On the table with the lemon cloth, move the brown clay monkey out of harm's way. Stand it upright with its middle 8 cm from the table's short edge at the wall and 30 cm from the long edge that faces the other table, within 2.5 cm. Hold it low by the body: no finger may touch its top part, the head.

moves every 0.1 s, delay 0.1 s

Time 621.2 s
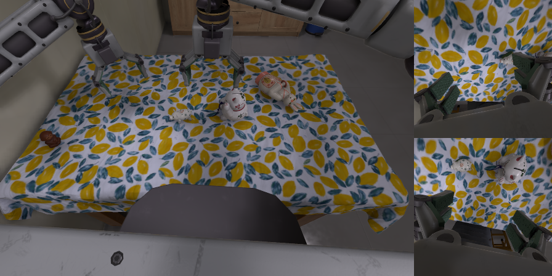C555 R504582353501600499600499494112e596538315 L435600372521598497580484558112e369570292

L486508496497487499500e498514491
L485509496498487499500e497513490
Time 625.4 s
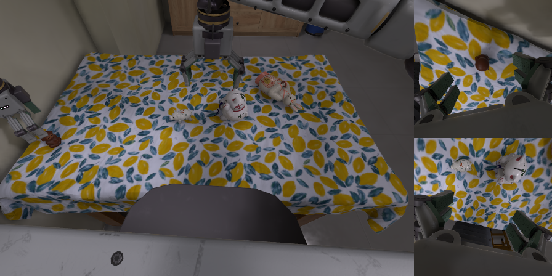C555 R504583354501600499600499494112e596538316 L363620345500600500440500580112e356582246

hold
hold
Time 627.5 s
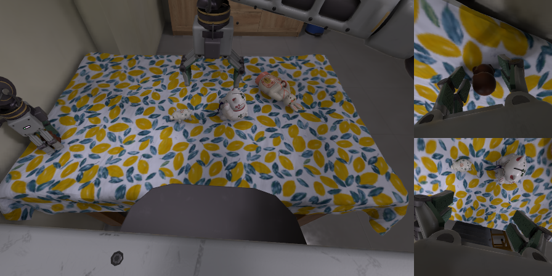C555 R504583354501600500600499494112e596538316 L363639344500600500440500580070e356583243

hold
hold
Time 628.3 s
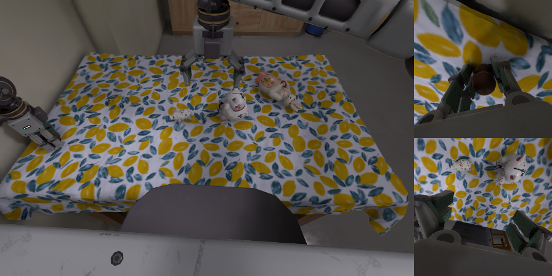C555 R504583354501600499600499494112e596538316 L363639344500600500440500580042e356583243

hold
L501495499500500500497
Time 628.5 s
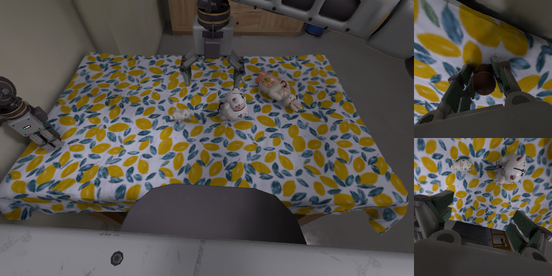C555 R504583354501600499600499494112e596538316 L363639344500600500440500580042e356583243

L501490498
L501484499
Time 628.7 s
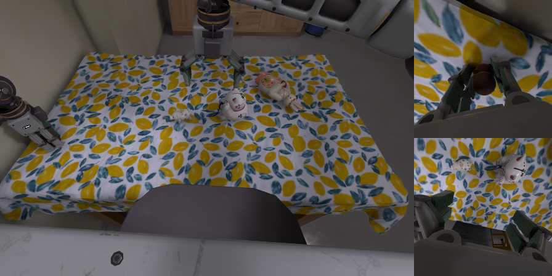C555 R504583354501600499600499494112e596538315 L363638344500600500440500580042e356583243

L501482499
L500485499
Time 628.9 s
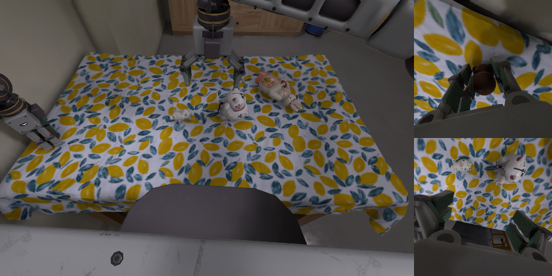C555 R504583354501600499600499494112e596538316 L363635344500600500440500580042e356582244

hold
hold
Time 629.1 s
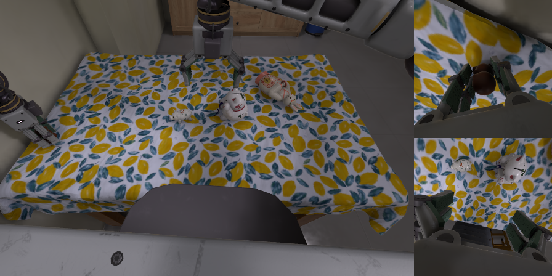C555 R504583354501600500600499494112e596538316 L363633345500600500440500580042e355581244

hold
L501498498
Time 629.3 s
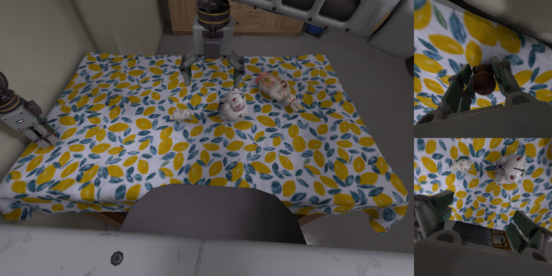C555 R504583354501600499600499494112e596538315 L363633344500600500440500580042e355581244

hold
L501497500
L501496507
L500494514
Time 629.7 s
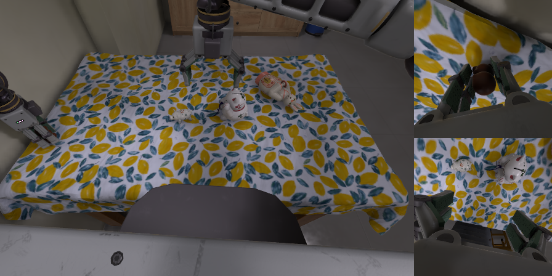C555 R504582354501600500600499494112e596538316 L363633345500600500440500580042e355580245

L500494517
L500495517e496480520
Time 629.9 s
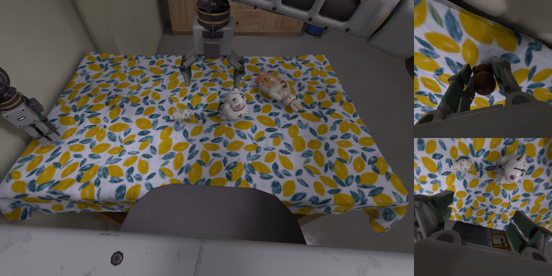C555 R504582354501600500600499494112e596538316 L363632349500600500440500580042e354577249

L500495516e498484519
L498494515e503500518
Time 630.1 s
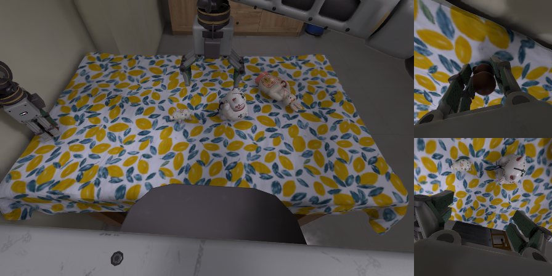C555 R504583354501600500600499494112e596538315 L363632353500600500440500580042e354573253

L499496517e507512520
L500498519e510519522
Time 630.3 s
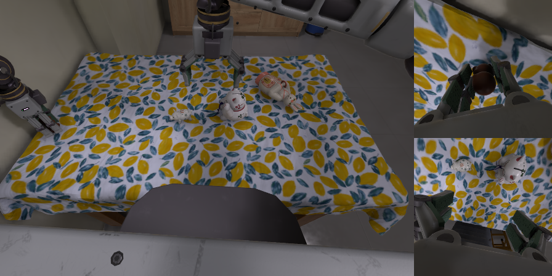C555 R504583354501600500600499494112e596538315 L362631356500600500440500580042e355575256

L500498521
L500499521
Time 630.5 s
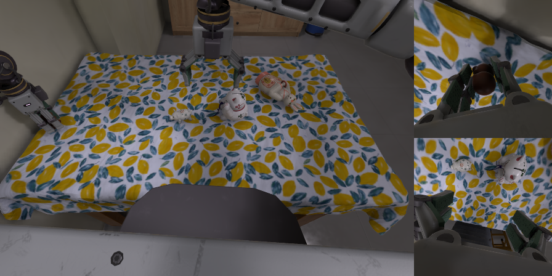C555 R504582354501600500600499494112e596538315 L362631361501600500440500580042e357579261

L500504523
L500510524
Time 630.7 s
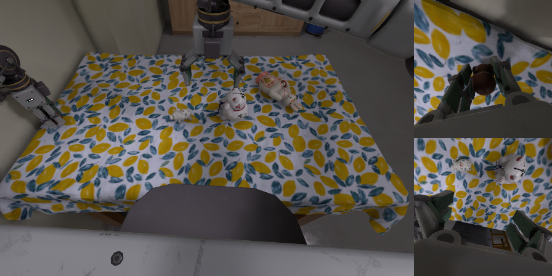C555 R504582353501600500600499494112e596538315 L362631366501600500440501580042e360582266

L500514518
L501515508
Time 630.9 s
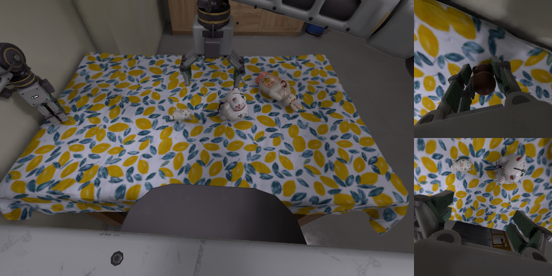C555 R504582353501600500600499494112e596538315 L362634371501600500440501580042e363585271

L501511501
L500506499
